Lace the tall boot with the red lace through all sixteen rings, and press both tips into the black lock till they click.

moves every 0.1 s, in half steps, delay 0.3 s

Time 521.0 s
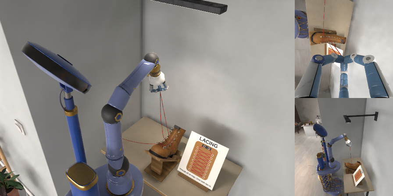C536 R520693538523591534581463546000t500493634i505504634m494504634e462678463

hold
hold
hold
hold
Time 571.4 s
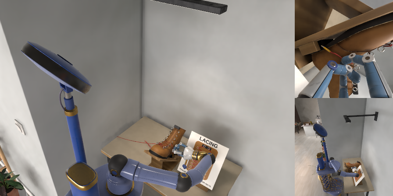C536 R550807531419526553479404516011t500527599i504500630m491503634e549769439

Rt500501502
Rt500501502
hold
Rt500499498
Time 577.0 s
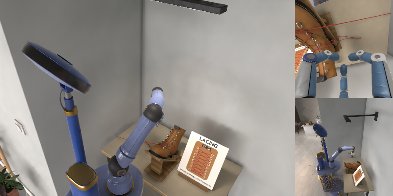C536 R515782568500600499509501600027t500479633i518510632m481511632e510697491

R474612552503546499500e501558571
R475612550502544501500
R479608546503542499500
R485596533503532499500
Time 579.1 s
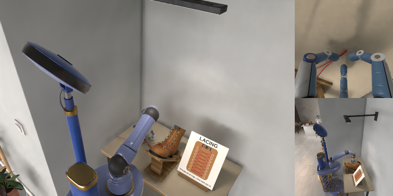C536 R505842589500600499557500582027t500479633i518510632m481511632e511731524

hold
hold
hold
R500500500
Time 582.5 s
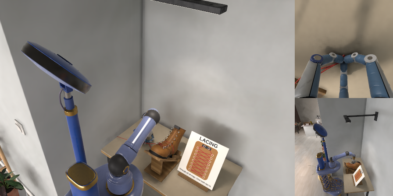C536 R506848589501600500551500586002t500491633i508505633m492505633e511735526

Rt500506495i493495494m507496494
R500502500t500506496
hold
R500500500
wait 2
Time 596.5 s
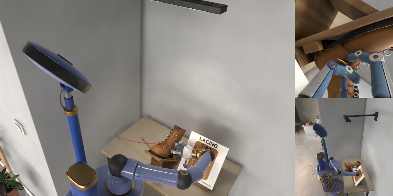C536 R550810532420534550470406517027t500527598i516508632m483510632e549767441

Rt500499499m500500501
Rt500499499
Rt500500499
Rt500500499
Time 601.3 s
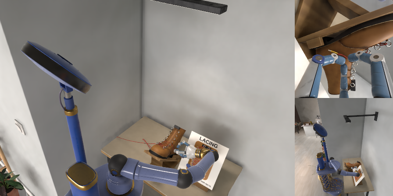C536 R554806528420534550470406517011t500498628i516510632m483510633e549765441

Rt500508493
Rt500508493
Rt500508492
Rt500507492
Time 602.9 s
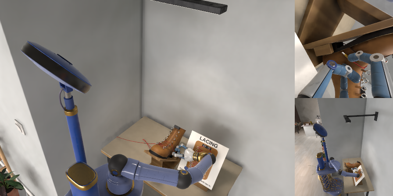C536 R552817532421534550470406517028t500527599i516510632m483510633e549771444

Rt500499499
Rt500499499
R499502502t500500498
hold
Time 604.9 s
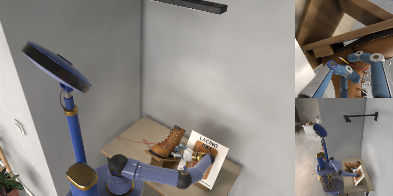C536 R552817532421534550470406517027t500527599i516510632m483510632e549771444

R497500501t500499499
R497500503499498502500
R495500502t500499499
Rt500500499
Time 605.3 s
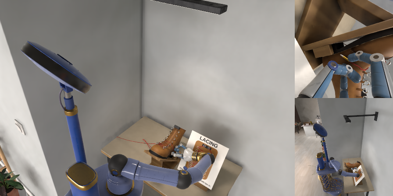C536 R552817532421534550470406517027t500527598i516510632m483510632e549771444

hold
R497502503t500501501
Rt500501502
hold
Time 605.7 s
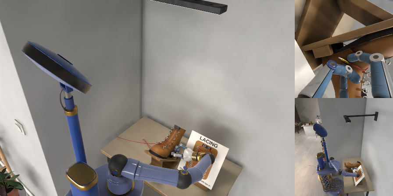C536 R551817532420534550471406517027t500527597i516509632m483509632e549771444

hold
R499500502500498500500
R500498500
R497498501t500499499
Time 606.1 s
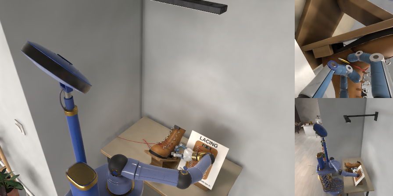C536 R551817532420534550471406517028t500528599i516509632m483509632e549771444

hold
R497500503
R496500505500498500500
hold
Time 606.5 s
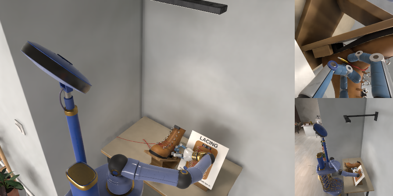C536 R551817532420534549471406517027t500527599i516509632m483509632e550771444

Rt500501501
hold
hold
hold
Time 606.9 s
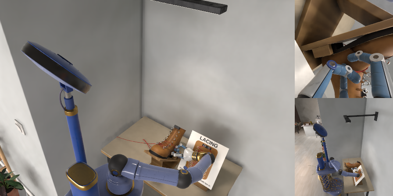C536 R551817533420534549471406517027t500527599i516509632m484509632e550771445

R502498501
R505494502
R507494508t500499499
R504496511
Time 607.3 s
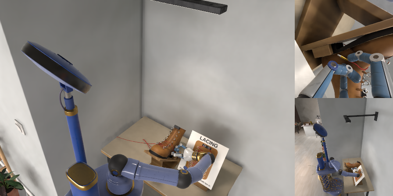C536 R551817533420534549471406517028t500528599i516509632m484509632e550771445

R500498509
hold
Rt500500501
R500500500t500501502
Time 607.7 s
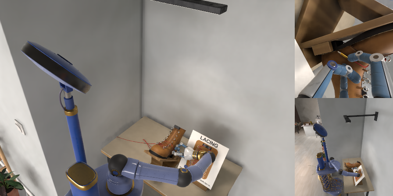C536 R552816534420534549470406517027t500527598i516510632m484509632e550770447

Ri497498501m503498501
Rt500500498
Rt500499499i497498501m503498501
Ri497498501m504498501
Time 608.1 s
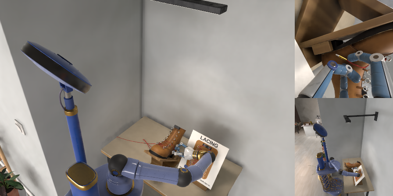C536 R552816534420534549470406517027t500528600i516509632m484509633e550770447

Rt500499499i496498501
Rt500500499m504498501
Ri496498501m504498501
Rt500501501i495498499m504498500
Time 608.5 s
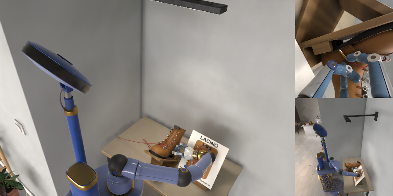C536 R553816534420534549470406517019t500527598i512507634m489506634e550770447

Rm503499500
Rt500501502
Rt500500501
Rt500499499m501500500
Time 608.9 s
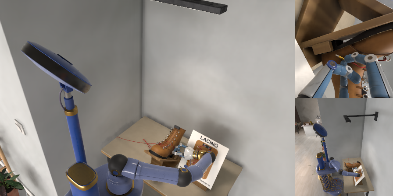C536 R553816534420534549470406517014t500527599i508505634m492504634e550770447

Rt500499499
Rt500499499
Rt500500499
hold
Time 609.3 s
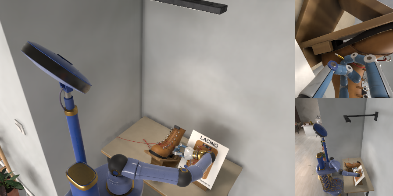C536 R553816534420534549470406517013t500527598i507504634m493504634e550770447

Ri497498500m504498500
Rt500500501i494496495m505497497
Rt500500502
Rt500501502i494497495
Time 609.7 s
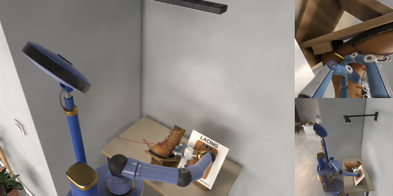C536 R553816534420534549470406517013t500527597i507504634m493504634e550770447

Ri494499496m505500498
Rt500500498
Rt500499499m505501498
hold
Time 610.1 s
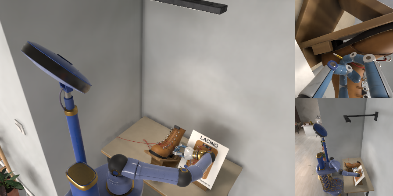C536 R552816534420534549470406517011t500528600i507502633m494501633e550770447

Rt500499499
Rt500500499
hold
hold
R502496496
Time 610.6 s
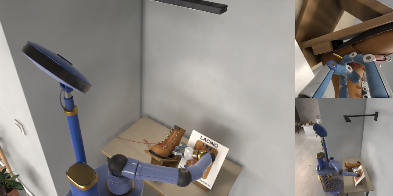C536 R552816534420534549470406517011t500527597i507502633m494502634e550770447

R503490493
R503486493
R503486493
R501484492
R499480493
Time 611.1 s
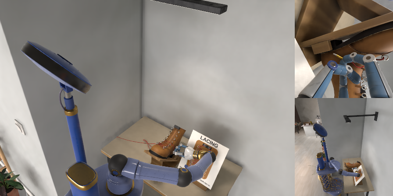C536 R553814533420534549470406517011t500527597i507502633m494502634e550769446

R496480494
R498482495
R499488497
hold
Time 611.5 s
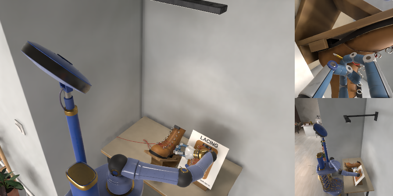C536 R553810531420534549470406517011t500527597i507502633m494502634e550767444

hold
hold
hold
hold
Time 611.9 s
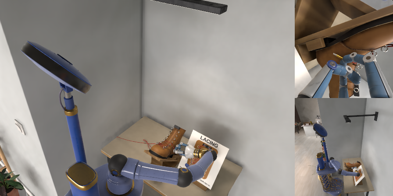C536 R553809531420534549470406517011t500527597i507502633m494502634e550766444

hold
R501492498496504494500
R501484494492506490500
R499472488484510482500
R499464488480512476500
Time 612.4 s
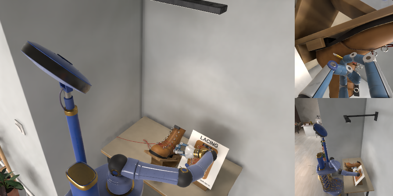C536 R553809531421536549469407518011t500527597i507502633m494502634e550765443

R498462490478512470500
R496464494478510470500
R494466499476506470500
R492468503476502470500
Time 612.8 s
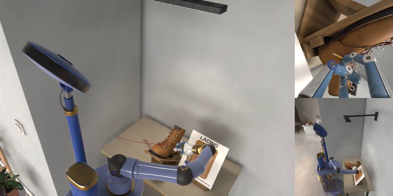C536 R553803529432555549456416533011t500527597i507502633m494502634e547749436

R491470505477500468500
R491472505477500468500e471420520
R489472506477502468500
R488474508476502470500
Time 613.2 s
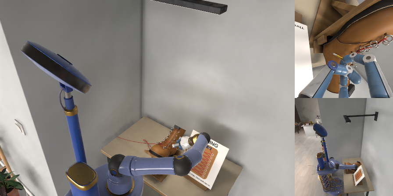C536 R552796529451578538438438548011t500527597i507502633m494502634e542730438

R484478510475500469500
R481480513475500469500
R477484516476500470500
R475488517476500470500
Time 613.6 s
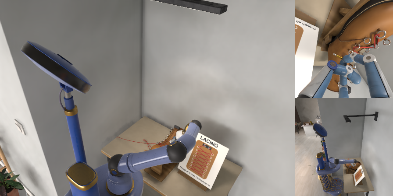C536 R549792531471593523427463558011t500527597i507502633m494502634e535713445

R477490518476500470500
R479490517477500472500
R484492510484500482500
R490494507492498490500
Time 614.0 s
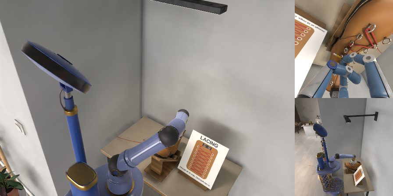C536 R545789534490599508423487562011t500527597i507502633m494502634e525700457

R497498503496498494500
hold
hold
hold
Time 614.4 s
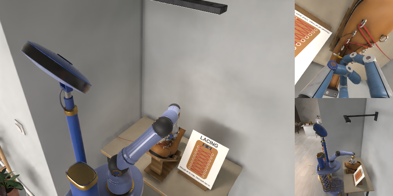C536 R543788535500600500422500562011t500527597i507502633m494502634e521697463

R498498499500516500500
R498498499500534500500
R497498501500550500500e488492508
R499496502500562500500
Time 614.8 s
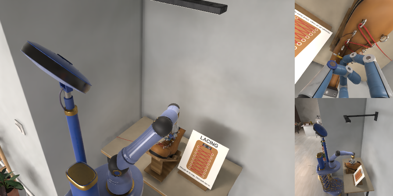C536 R543788535500600500424500565011t500527597i507502633m494502634e520696463

R499496502499568502500
R497496503500568500500
R497496501500568500500
R497496501500568500500
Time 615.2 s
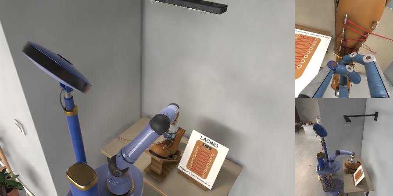C536 R543788536500600500458500591011t500527597i507502633m494502634e516694465

R499498502500568500500
R497500501498568499500e486494511
R498500499499568502500
R501500498500568500500
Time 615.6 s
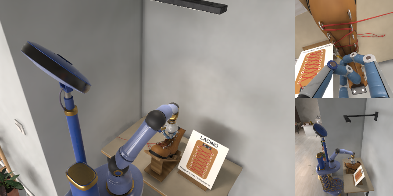C536 R542787536500600500508500600011t500527597i507502633m494502634e511691469

R500500500500568500500
R498500499500568500500
R498500499500568500500
R498502499498570499500
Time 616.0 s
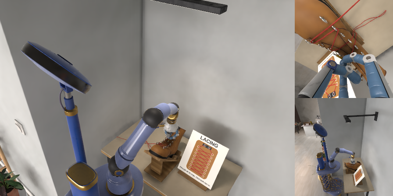C536 R542787536500600500555500583011t500527597i507502633m494502634e509689471

R500502500498570499500
R500500500500568500500e493496506
R499500497498568499500
R499502497496568498500
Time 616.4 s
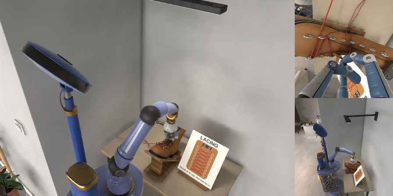C536 R542788536500600500592500540011t500527597i507502633m494502634e505688474

R498504499493568497500
R498504499490568498500
R496504498488566497500
R496504498488566497500
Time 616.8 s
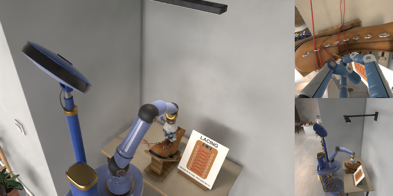C536 R541788536501600497600499497011t500527597i507502633m494502634e503688477

R496504498488562497500
R496504498490552498500
R495508498494532499500
R493514497
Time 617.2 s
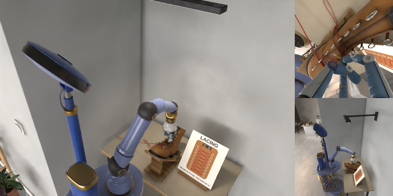C536 R541789535498599488584495446011t500527597i507502633m494502634e503689482

R495510496
hold
R500500500500500500500
R500500500
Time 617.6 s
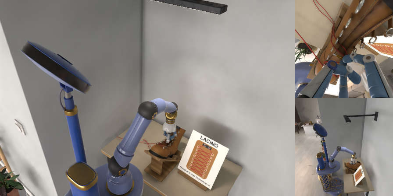C536 R539791534497599487579494439011t500527597i507502633m494502634e503689483

hold
R498506499e508502497
R498512499
R498514499
R498514499
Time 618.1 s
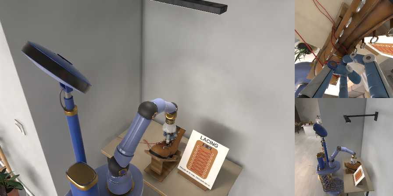C536 R539792534497599487579494439011t500527597i507502633m494502634e504690483

hold
hold
hold
R498498504
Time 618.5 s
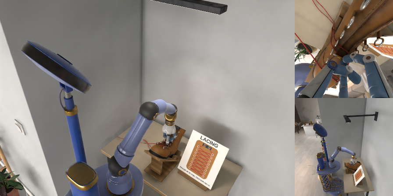C536 R539795534497599487579494439011t500527597i507502633m494502634e505690484

R499496506
R497498507
R495500506
R494502504
R493504501
